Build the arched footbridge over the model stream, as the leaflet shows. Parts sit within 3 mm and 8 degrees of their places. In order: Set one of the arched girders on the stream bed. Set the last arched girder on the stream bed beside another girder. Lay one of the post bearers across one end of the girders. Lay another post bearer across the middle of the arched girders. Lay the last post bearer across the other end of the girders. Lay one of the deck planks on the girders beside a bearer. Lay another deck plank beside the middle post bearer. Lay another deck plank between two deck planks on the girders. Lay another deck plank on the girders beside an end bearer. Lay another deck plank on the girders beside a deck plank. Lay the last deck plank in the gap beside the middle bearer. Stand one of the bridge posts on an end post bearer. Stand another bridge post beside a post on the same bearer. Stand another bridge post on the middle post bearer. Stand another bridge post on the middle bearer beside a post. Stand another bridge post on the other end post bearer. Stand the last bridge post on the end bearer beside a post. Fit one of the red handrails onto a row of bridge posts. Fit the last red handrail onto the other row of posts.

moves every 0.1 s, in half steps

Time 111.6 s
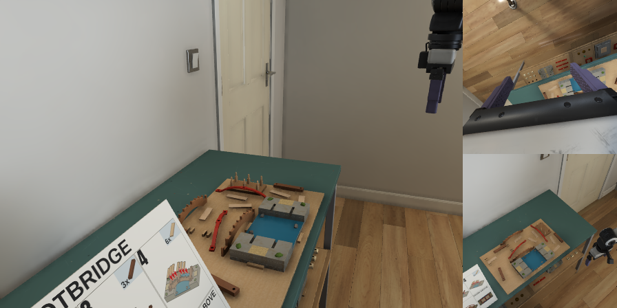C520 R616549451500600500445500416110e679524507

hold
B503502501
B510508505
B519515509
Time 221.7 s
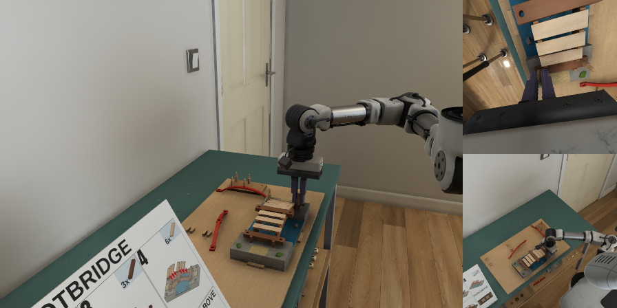C520 R542616465501600500408501540009e626564498

hold
hold
hold
hold
R500494500
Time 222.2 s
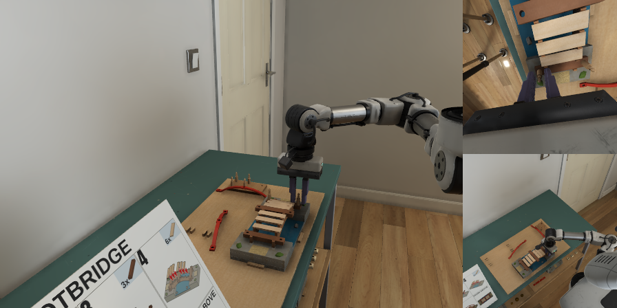C520 R542616465501600500408501539019e626564498

R500484500
R500470500
R500454500
R499452503500502500503
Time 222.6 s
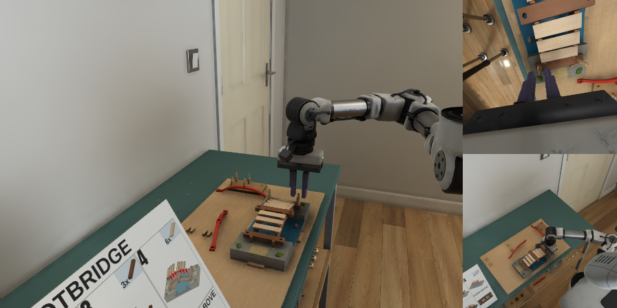C520 R542610465501600500408501539019e626561497

R497464508
R488482523500500500500
R474494546
R461502567e477512503
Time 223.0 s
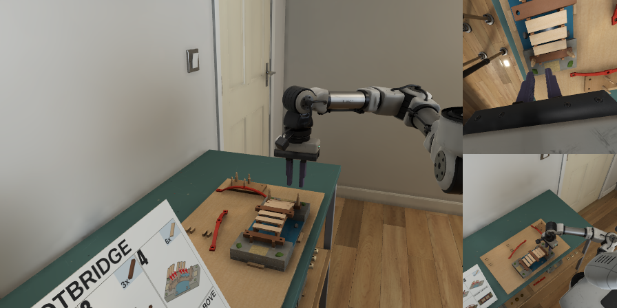C520 R540605470501600500408501540022e625558497

R451508584
R447512594
R445514600
R444518598
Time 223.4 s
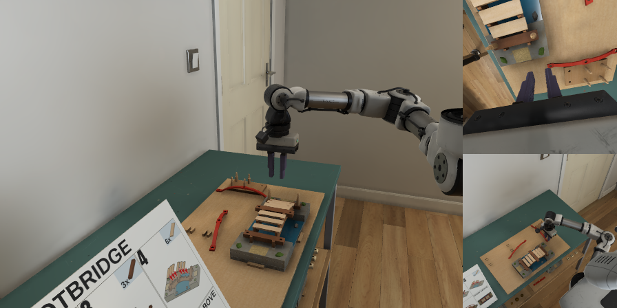C520 R529607490501600499408501540022e617561498

R444520598
R446522597
R447522594
R451522584
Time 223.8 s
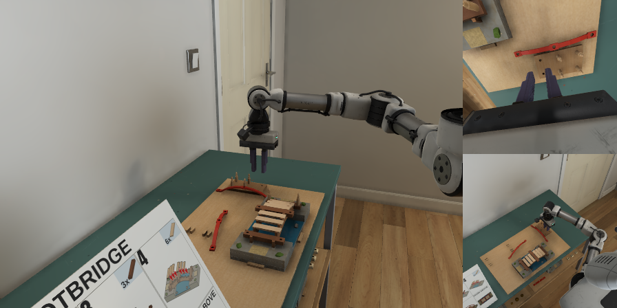C520 R519611508500600499408501540022e606563498

R461522567
R475520543
R487518521
R496512506
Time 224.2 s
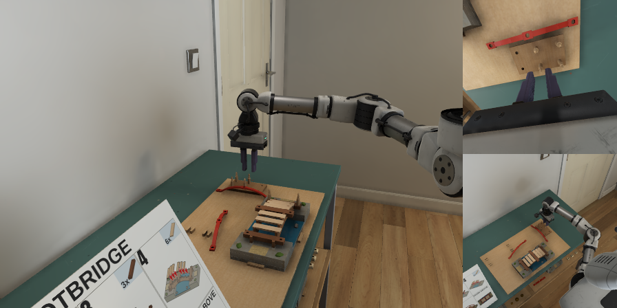C520 R511615520500600499408500540022e598565497

R498508501
hold
R500502500
hold
hold
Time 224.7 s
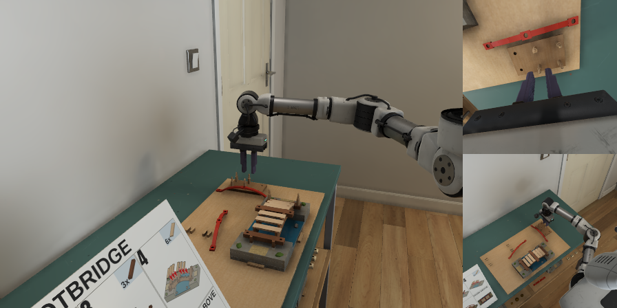C520 R511616521500600499408500540022e598565497

hold
R500510500
R500520500
R502532499
R502536499
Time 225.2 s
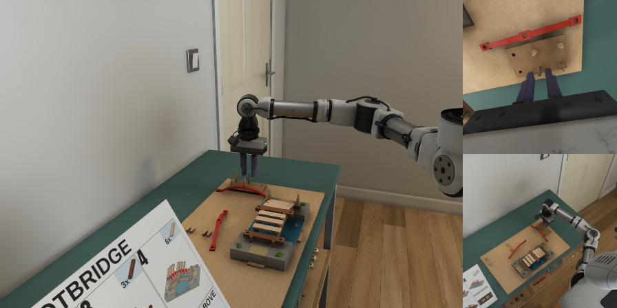C520 R511620521500600499408500540022e598567497

R500532500
R498522501
R500512500
hold
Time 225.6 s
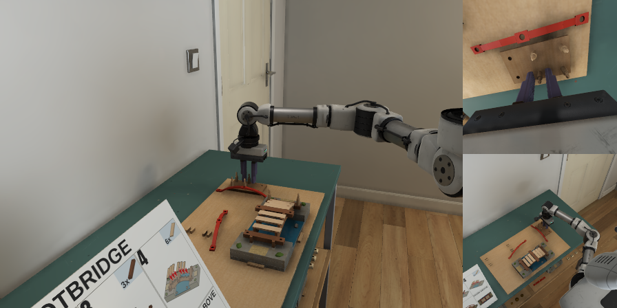C520 R511625521500600499408500540022e598570497

hold
R500500500500500500485
hold
hold
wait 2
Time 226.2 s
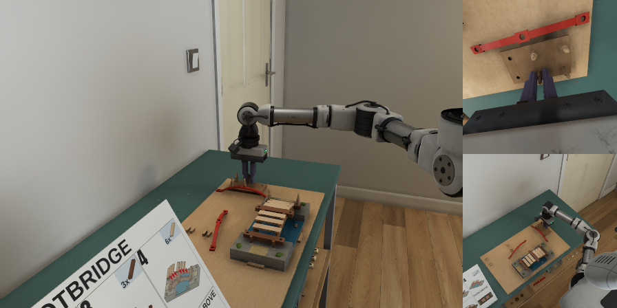C520 R511626521500600500408500540009e599570497

hold
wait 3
R500492500
R500484500
R499474498
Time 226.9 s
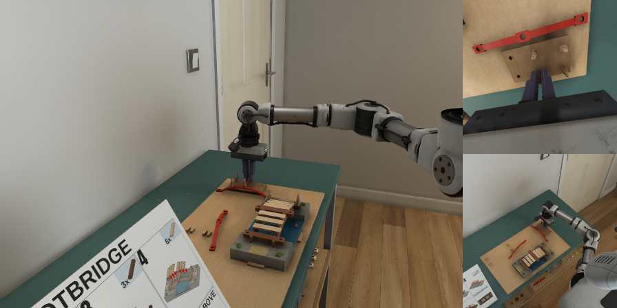C520 R511624521500600499408500540009e599569497

R499466494
R502458473
R502454449
R504456422
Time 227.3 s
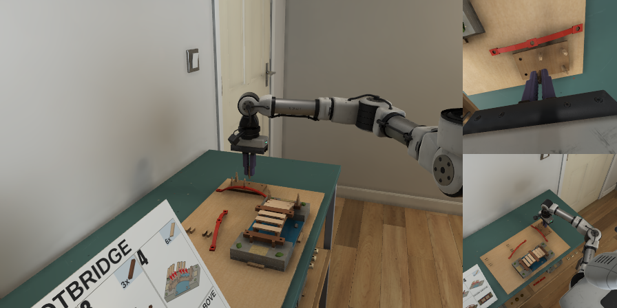C520 R511616515500600500408500540009e600564497

R504462407
R504470398e509490501
R506474395
R505480394
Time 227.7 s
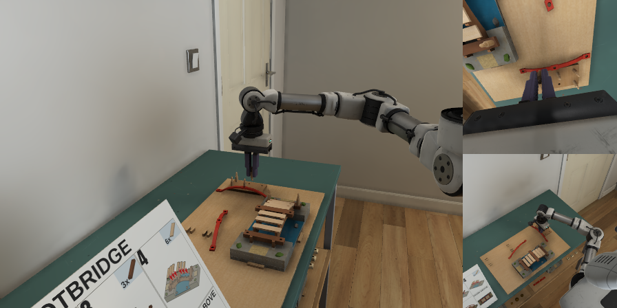C520 R513609494500600500408500540009e602561498

R504482392
R504486392
R505488394
R504492396
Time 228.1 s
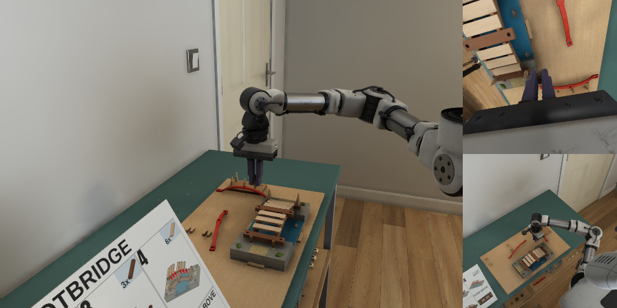C520 R513605471500600500408500540009e599558497

R502494403
R504500422
R503504445
R503508471
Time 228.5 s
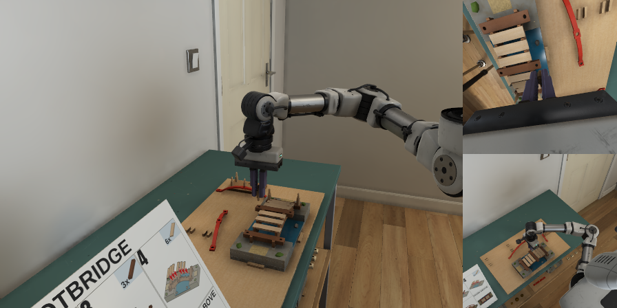C520 R514605454500600500408500540009e593557495

R500510489
hold
hold
hold
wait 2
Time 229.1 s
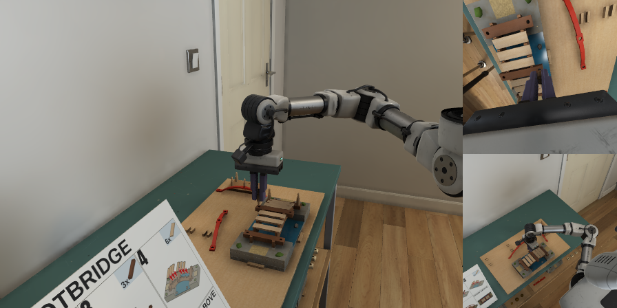C520 R514607453500600500408501540009e593557495

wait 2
R502504499
R502508499
R501510502
R501510502
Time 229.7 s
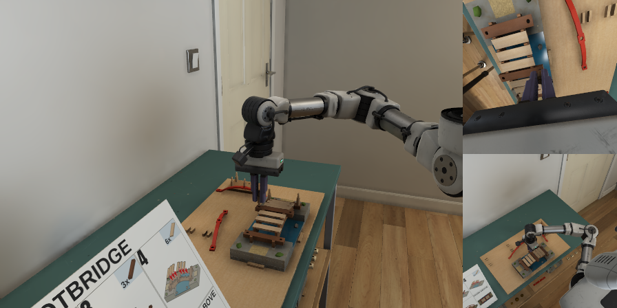C520 R514608453501600500408501540009e593558496

R500506500
hold
hold
R500502500
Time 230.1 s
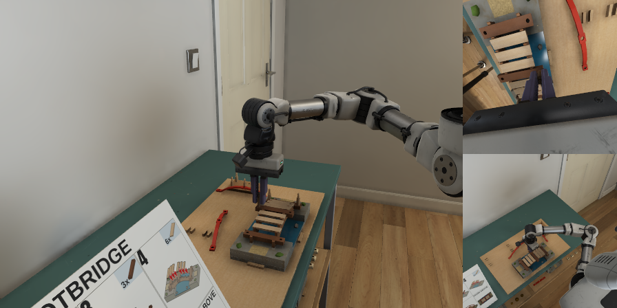C520 R514609453501600500408501540009e593558496

R500506500
R500508500
R500506500
R500504500
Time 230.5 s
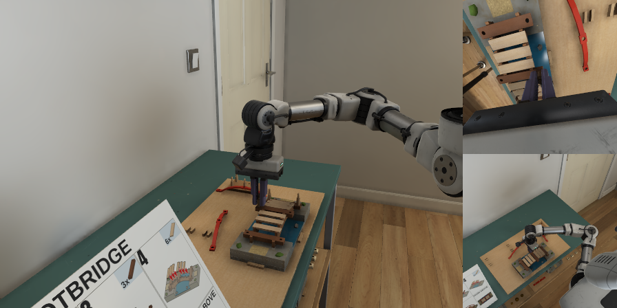C520 R514610453500600500408501540009e593559496

hold
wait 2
R500500500500500500510
hold
hold
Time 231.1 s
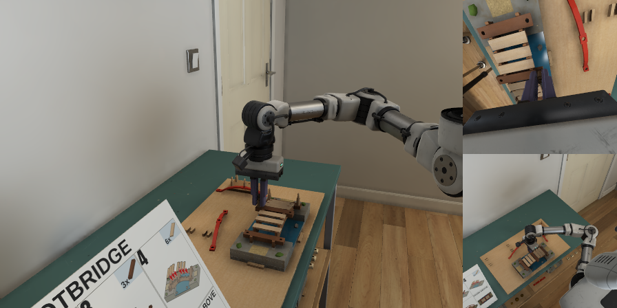C520 R514610453500600500408501540017e593559496

hold
R500494500
R500486500
R500470500
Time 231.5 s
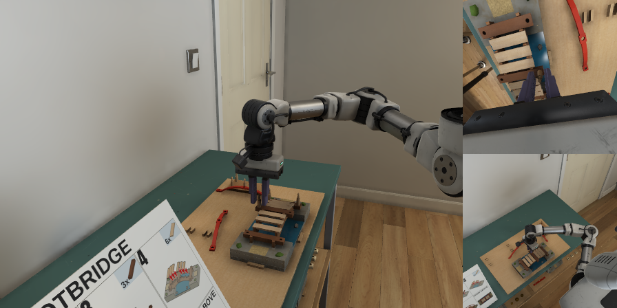C520 R514609453501600500408501540019e593559496

R500454500
R499452503500500500503
R499464507
R497482523
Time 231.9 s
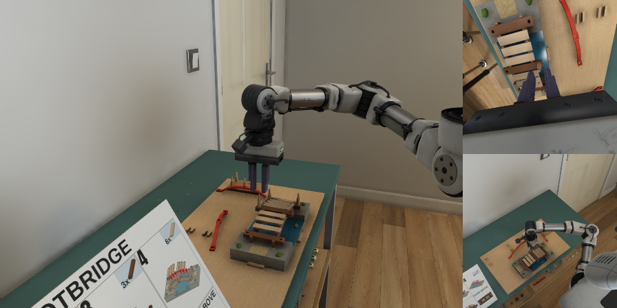C520 R514600453500600500408500540019e593554495

R495498544
R492508569
R490516589
R487522603
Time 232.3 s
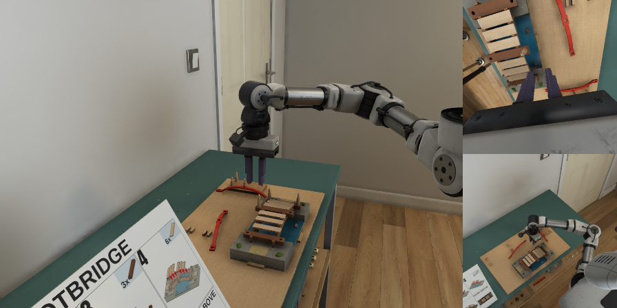C520 R513601467500600499408501540022e597556496

R486526606e516526506
R487528608
R486530606
R487532603
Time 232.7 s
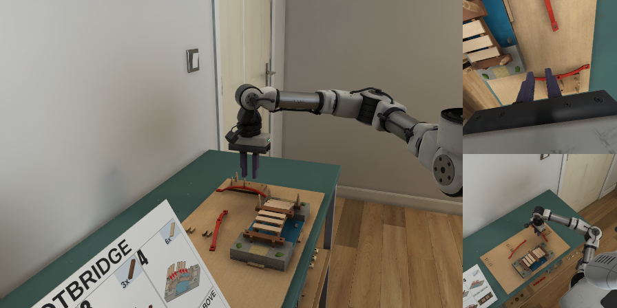C520 R510607490500600499408501540022e599561497

R487534601
R488532590
R490528569
R495524544
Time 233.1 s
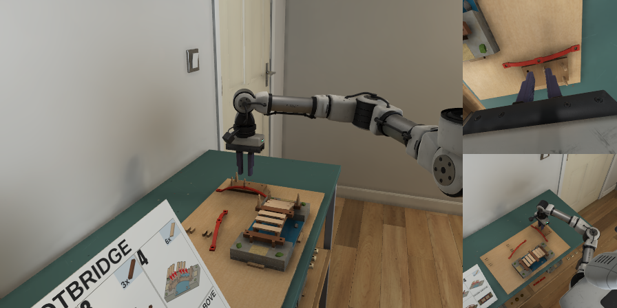C520 R508613509500600499408501540022e596564497

R496518521
R497512508
R498506501
hold
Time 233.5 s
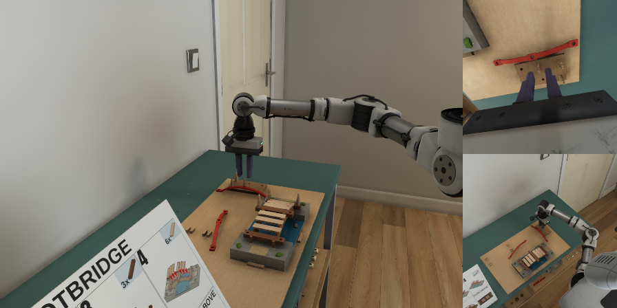C520 R507616511500600499408500540022e596565497

hold
R500500500
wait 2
R500510500
R500522500
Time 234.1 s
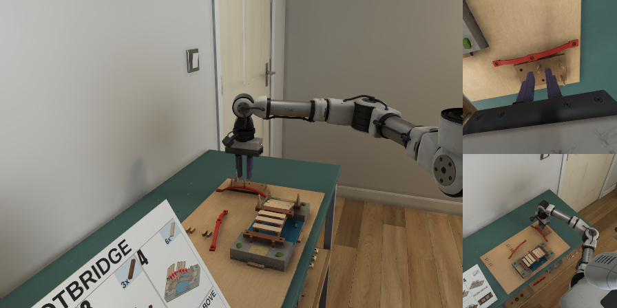C520 R507618511500600499408500540022e596566497

R500532500
R500536500
R502532499
R500524500
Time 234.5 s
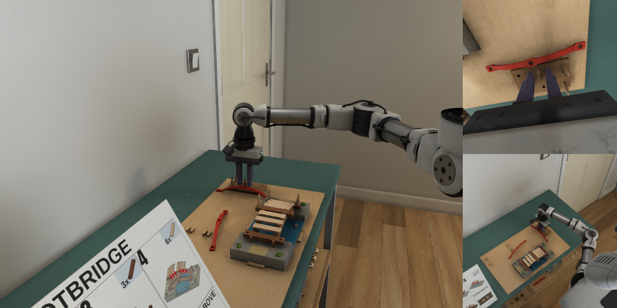C520 R507624512500600499408500540022e596569497

R500512500
R499506498
hold
R500500500500500500485
hold
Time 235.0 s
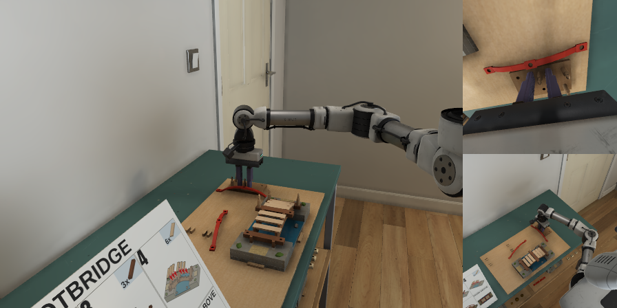C520 R507626511500600499408500540022e596570497

hold
hold
hold
hold
R500496500
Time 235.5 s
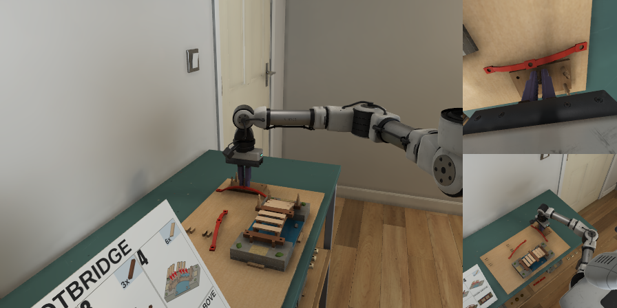C520 R507626511500600499408500540009e596570497

R500488500
R500476500
R500464500
R504452490
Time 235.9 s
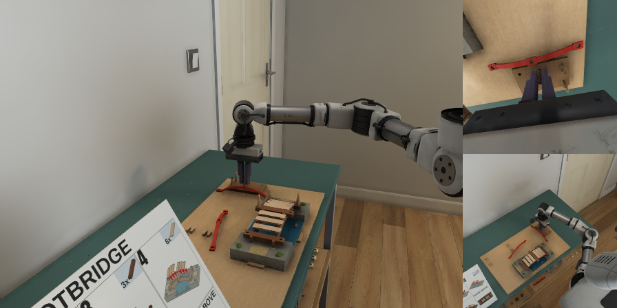C520 R507621511500600499408500540009e596567497

R512442471
R522442445
R530448422
R536458406e534484503
